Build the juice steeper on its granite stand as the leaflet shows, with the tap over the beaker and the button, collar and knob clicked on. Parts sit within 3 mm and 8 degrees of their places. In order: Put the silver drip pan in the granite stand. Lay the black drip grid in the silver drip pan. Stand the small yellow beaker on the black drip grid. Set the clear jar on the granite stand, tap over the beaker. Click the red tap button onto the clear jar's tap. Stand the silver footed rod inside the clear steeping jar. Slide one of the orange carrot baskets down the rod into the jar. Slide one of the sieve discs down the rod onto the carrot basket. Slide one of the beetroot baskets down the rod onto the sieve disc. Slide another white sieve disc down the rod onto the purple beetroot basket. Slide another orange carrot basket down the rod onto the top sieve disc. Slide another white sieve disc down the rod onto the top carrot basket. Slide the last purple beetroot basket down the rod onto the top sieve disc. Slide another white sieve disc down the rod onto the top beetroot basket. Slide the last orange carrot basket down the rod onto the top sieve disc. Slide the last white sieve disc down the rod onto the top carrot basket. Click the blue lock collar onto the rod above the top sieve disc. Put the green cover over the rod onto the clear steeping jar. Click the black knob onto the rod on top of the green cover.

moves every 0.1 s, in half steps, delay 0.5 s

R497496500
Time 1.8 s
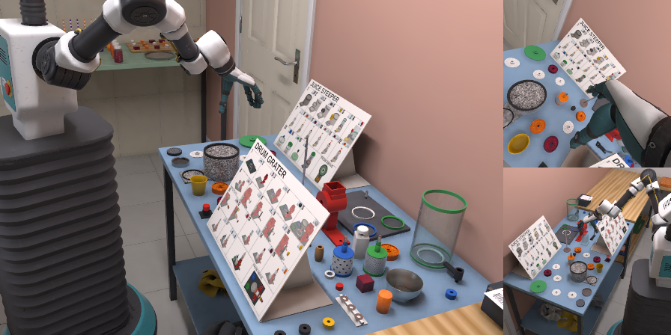C527 R493629606500600500580500559096t515488623i521606624m504606625r487607622l472604602e440540529

hold
R497498503i501500500r500489501l500498501
R497498503i502500500m501500500r500458494l502476507
Ri502500500m502500500r502437467l506446496
Rm502500500r503449447l507439468
Rr502477457l505461455
Rl501489465
Rr500500496l500500486
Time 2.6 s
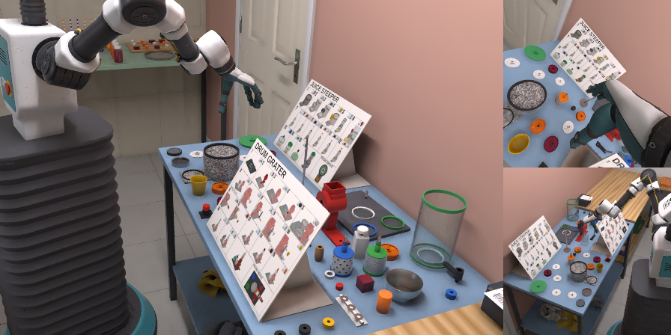C527 R493629606500600500580500559096t515488623i522605624m504606625r487599622l472602603e440540528

Rr500500498l501500497
Rr500500498l501500498 B500502500
Rr500500498 B500508499
Rr500500498 B501518498
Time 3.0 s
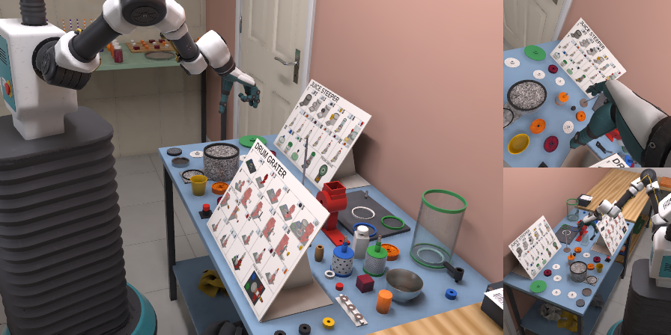C527 R493629606500600500580500559096t515488623i523606624m506606625r490539572l479537570e440540529

Rr500500498l500500498 B502527497
B502536496
B502543495
Rr500501499l500501499 B503551495
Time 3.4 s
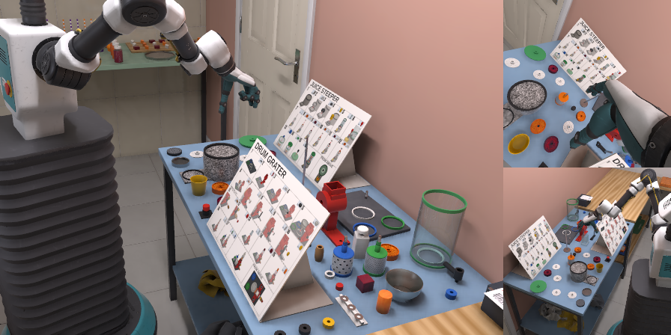C527 R493629606500600500580500559096t515488623i523606624m506606625r490539569l479538562e440540529

B504556494
B504561493
B504566493
B504570493
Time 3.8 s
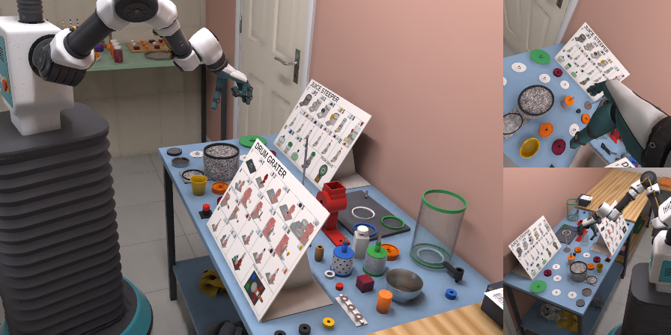C527 R486629615500600500581500559096t515488623i523606624m506606625r490539567l479538560e434539537

B504573492
B504573492
B504573492
B504572492
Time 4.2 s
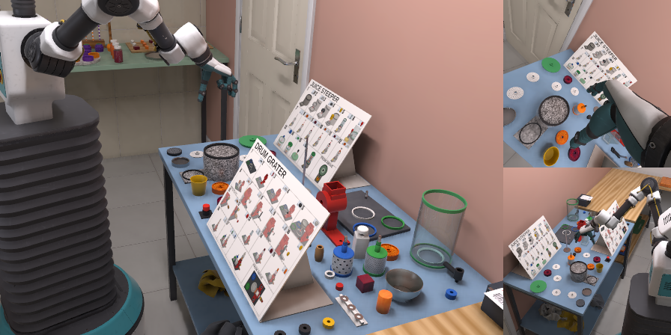C527 R474629632500600500582500557096t515488623i523606624m506606625r490540566l479539559e420540555

B504569492
B504567493
B504562493
B503555494
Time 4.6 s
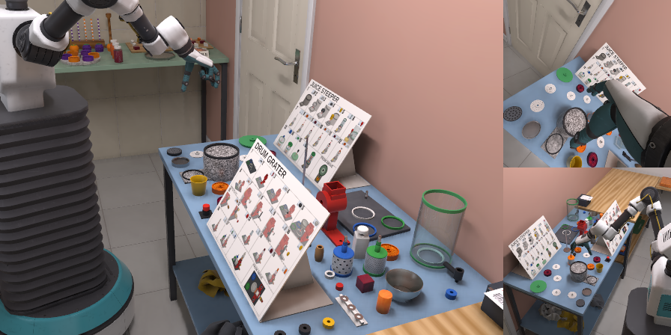C527 R458629655500600500583500555096t515488623i523606624m506606625r490540566l479539559e403540578

B503550495
B502543496
B502535496
B501527497
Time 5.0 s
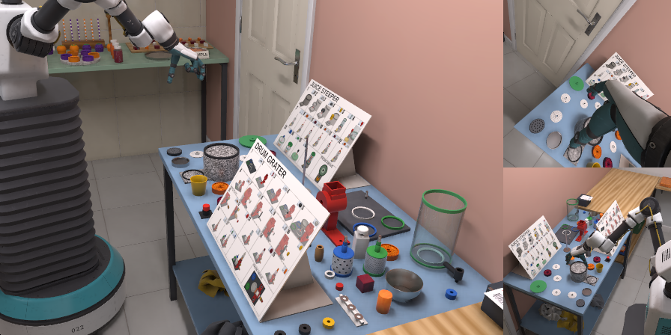C527 R444629677500600500585500553096t515488623i523606624m506606625r490540566l479539559e387540601

B501517498
B500508499
hold
hold
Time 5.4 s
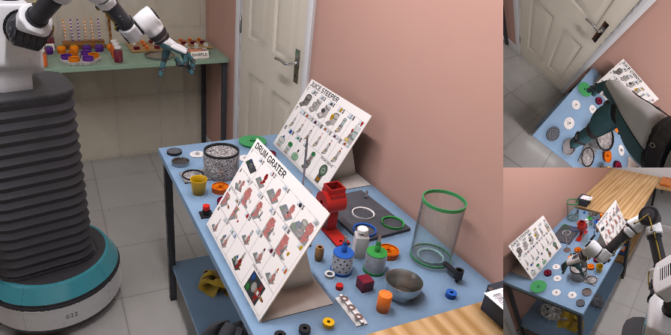C527 R434629693500600500585500552096t515488623i523606624m506606625r490540566l479539559e376541618

hold
hold
hold
hold
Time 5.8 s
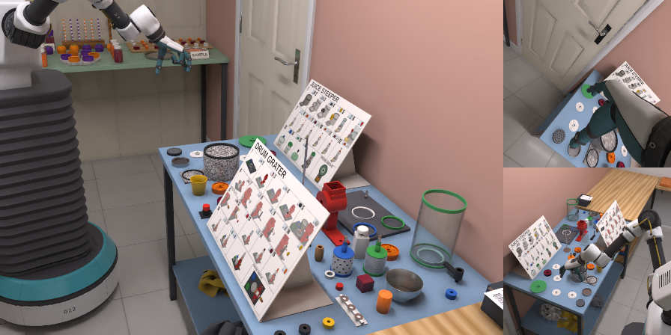C527 R431629698500600500586500552096t515488623i523606624m506606625r490540566l479539559e371541625

hold
hold
hold
hold
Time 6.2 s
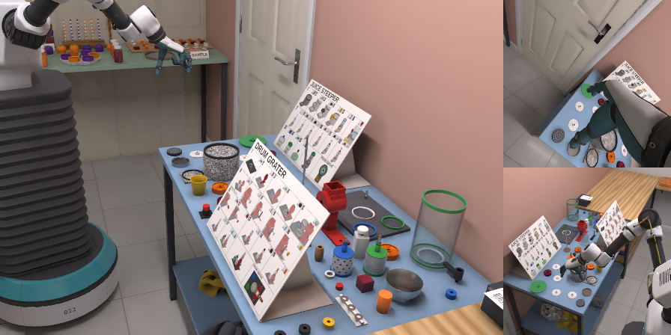C527 R431629697500600500586500552096t515488623i523606624m506606625r490540566l479539559e371540625

R499496501
R503494497500500497500
R509492492501502496500
R512492486503504494500
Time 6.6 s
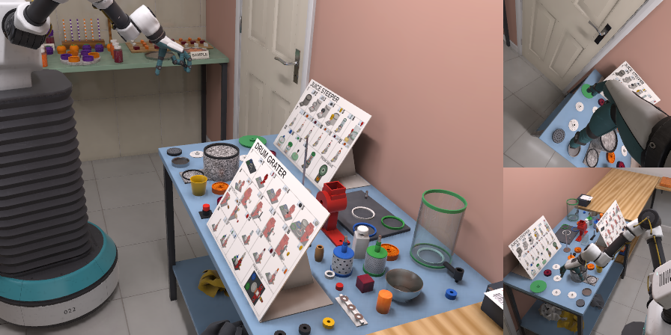C527 R431629697500600500586500552096t515488623i523606624m506606625r490540566l479539559e371540625

R516492482502504493500
R519490479503504492500
R524488476503506492500
R526490472504508490500
R527492468503510489500
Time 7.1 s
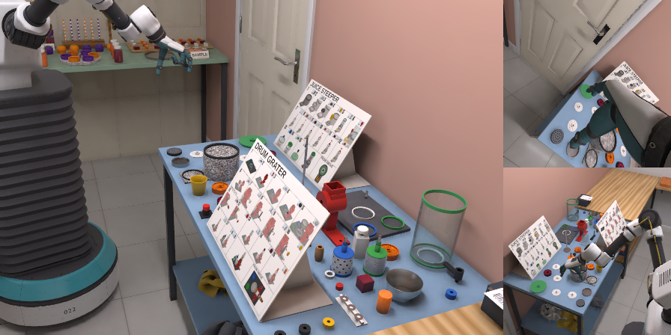C527 R432629696501600501586499551096t515488623i523606624m506606625r490540566l479539559e371542623

R529494464503510489500
R530496460503512489500
R531500457506514489500
R531502454506514489500
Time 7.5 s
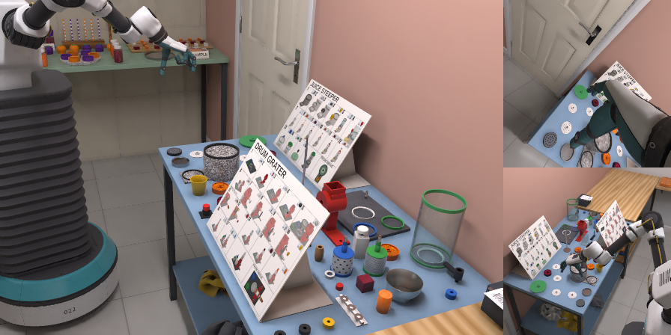C527 R437627692506600503587493548096t515488623i523606624m506606625r490540566l479539559e371548616

R528506454504516490500
R525512451502518490500
R524518450503520492500
R522524451504520493500
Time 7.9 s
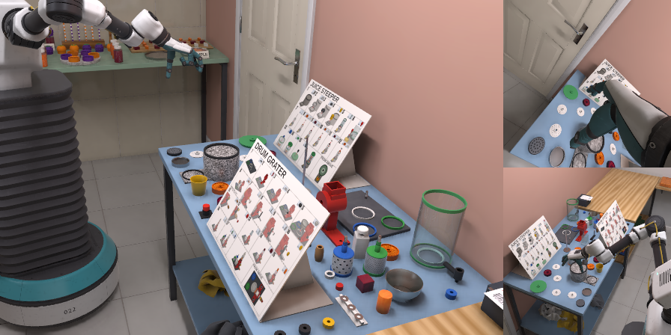C527 R444627684514599505590485541096t515488623i523606624m506606625r490540566l479539559e370559607

R519528454503520494500
R515534455501522496500
R509540461503522497500
R506546463503522500500e479618509
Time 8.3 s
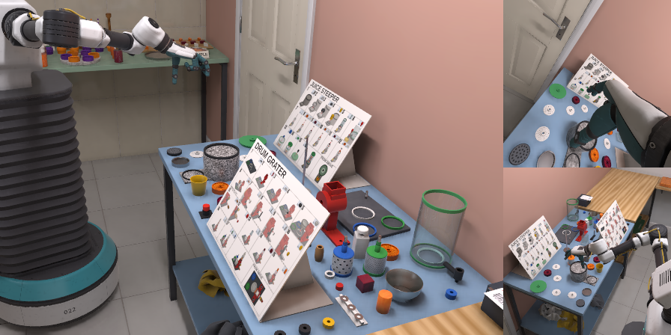C527 R450629674522597506593477530096t515488623i523606624m506606625r490540566l479539559e368576599

R502548468503522503500e483616519
R498554472501522504500e481606527
R493556476501522507500
R490558481500522508500
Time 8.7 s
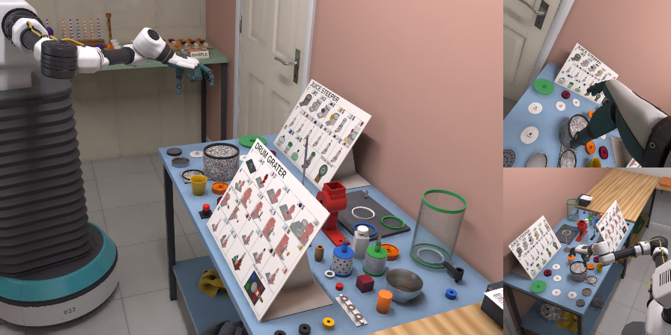C527 R455635664526596505595473515096t515488623i523606624m506606625r490540566l479539559e365596596

R486558488501520510500
R482560493501520510500
R480556497500518511500
R477554502500516514500
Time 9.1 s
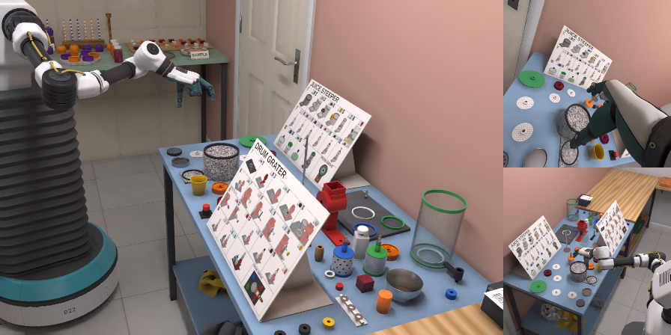C527 R456646656526597503597474500096t515488623i523606624m506606625r490540566l479539559e362619599

R476550509500514514500
R476546512500512511500
R477538514500510511500
R477534514501510510500
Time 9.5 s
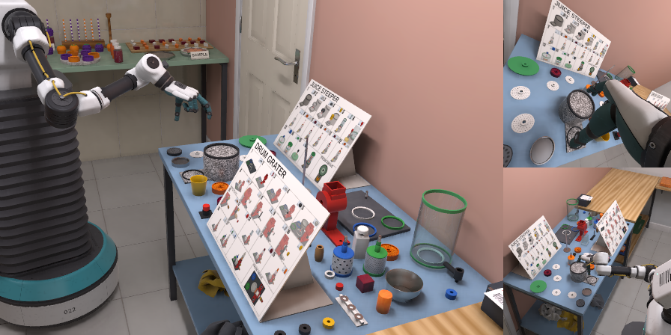C527 R453659653519598501597481485096t515488623i523606624m506606625r490540566l479539559e358637607

R480528514501508510500
R481524512500506508500
R484516512500504506500
R488512511500504506500
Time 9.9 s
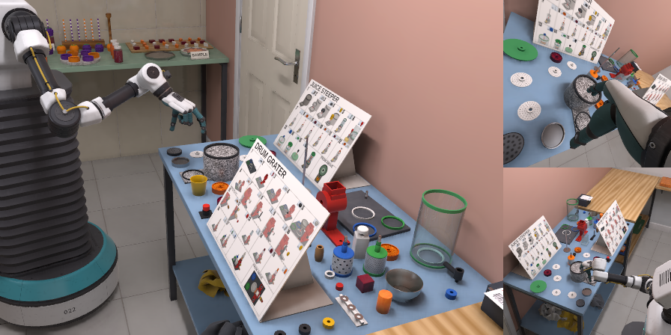C527 R448670654510600500596491475096t515488623i523606624m506606625r490540566l479539559e355649618

R493504507
hold
hold
hold
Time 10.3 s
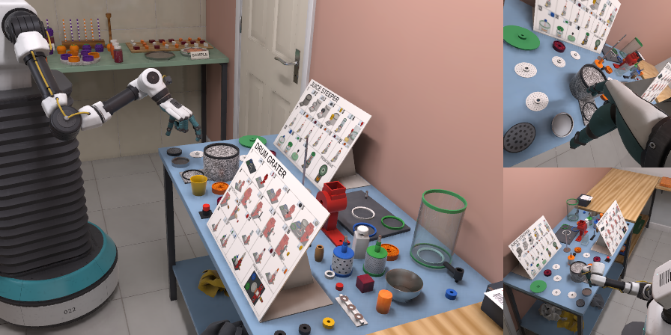C527 R444677656503600500595497469096t515488623i523606624m506606625r490540566l479539559e353655625

hold
hold
R497494503
hold
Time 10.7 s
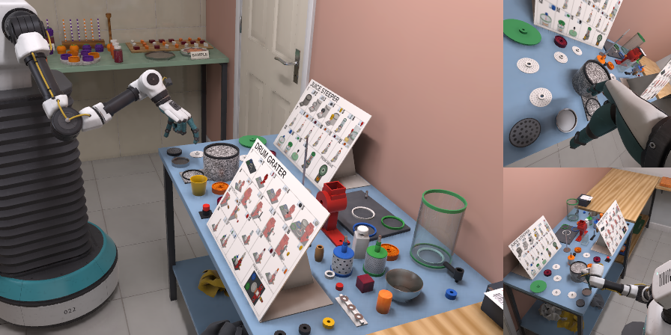C527 R442679658500600500595500467096t515488623i523606624m506606625r490540566l479539559e352657628

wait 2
R497514503t500506501i500491501m500493500
R497532503t500512501i500487501m500488500
R497550503t500508501i501493501m500488500
R499558501t500506500i501496500m500495500
R497552500t500505501i500498500m500498500
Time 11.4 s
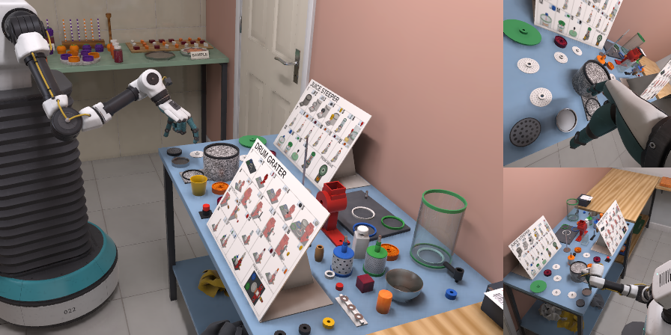C527 R442678658500600500595500467096t515488623i523606624m506606625r490540566l479539559e352657628

R497538500t501519501i499490501m500493500r500500498l500500499
R499516501t500508501i500498500m500496500r500500499l501500500
R499504501t501518499i500492500m500490499r500500498l500500498
Rt499491499i500504499m500503500r500500501l500500501
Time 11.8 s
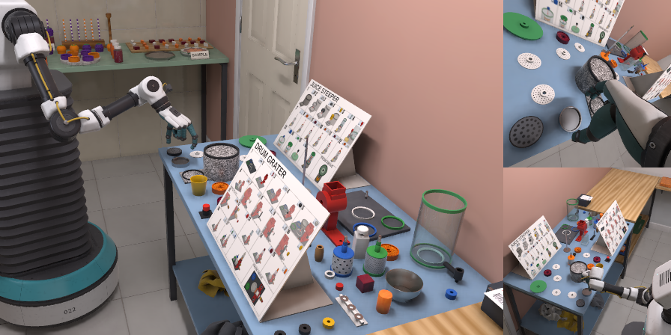C527 R442686658500600500595500468082t515498624i524595626m506594625r490540566l479539559e350659630

hold
hold
R497508500
R496520501
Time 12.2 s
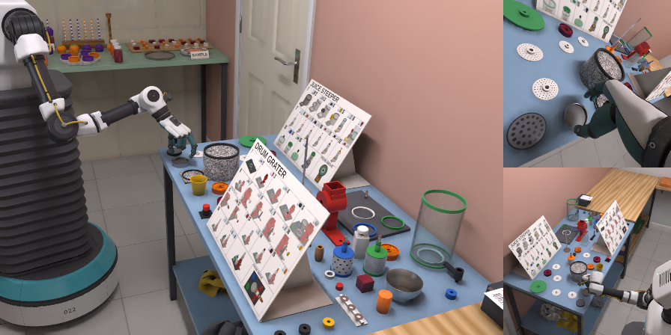C527 R442693658500600500595500467063t516510626i523589626m506589625r490540565l479539559e347662632

R496530501501500501500
R497530500
R497526500
R499518501
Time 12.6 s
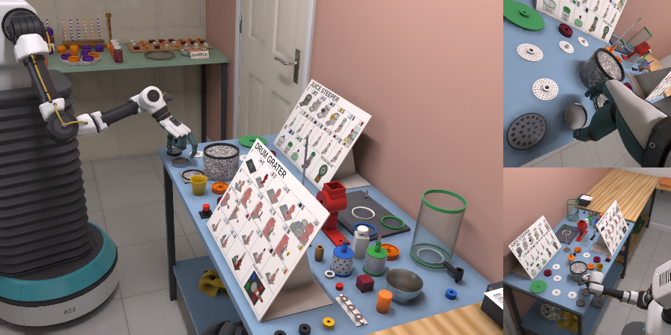C527 R442694658500600500595500467074t515502625i523592625m506592625r490540566l478539560e347662632

R499508501
hold
hold
Rt500504500i500495500m500495500
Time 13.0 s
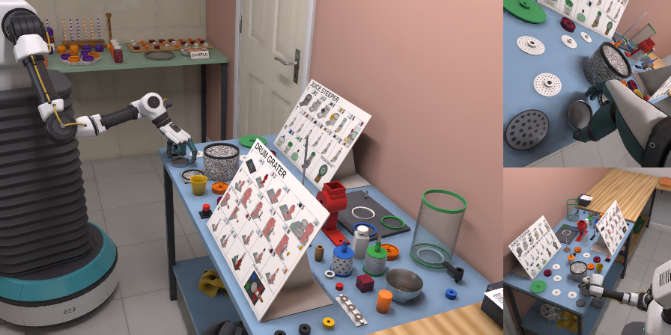C527 R441700658499600500595501468075t515502625i523592625m506592625r490540566l478539560e345663633

hold
Rt500504500i500495500m500495500
Rt500504500i500495500m500495500
Rt500504500i500495500m500495500
Rt500504500i500495500m500495500
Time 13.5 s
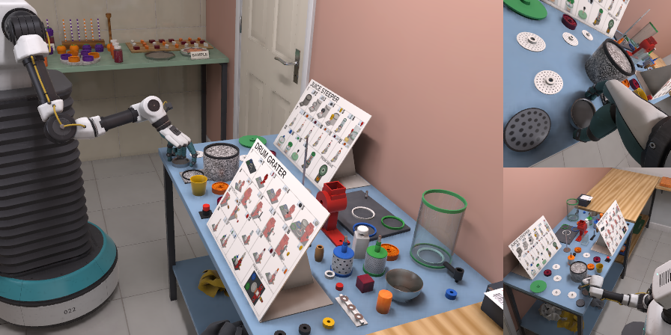C527 R441702658499600500595501468075t515502625i523592625m506592625r490540566l478539560e344664634

Rt500499500i501500500m500495500
Rt500503500i500499500m500499500
Rt501510500i500496500m500497499r500500498l501500498
Rt501516499i499493500m500495499r500500497
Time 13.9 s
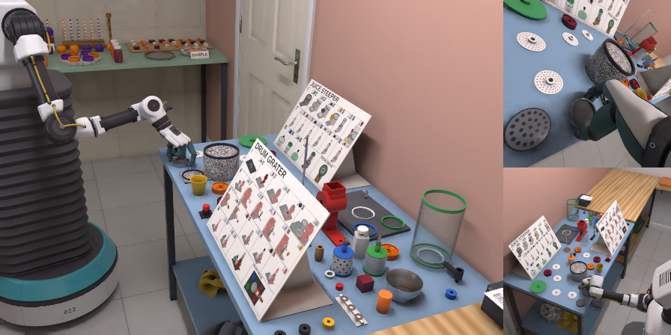C527 R441702658499600500595501468063t515507625i523585625m506585625r490540566l478539560e344664634

Rt501515499m500494499l501500497
Rt501515499i499491500m500492499r500500497
R499494501t500515499r500500497l501500498
R499478501r500500497l500500498
R499462496500504500500r500500497l500500498
R500456483499520499500
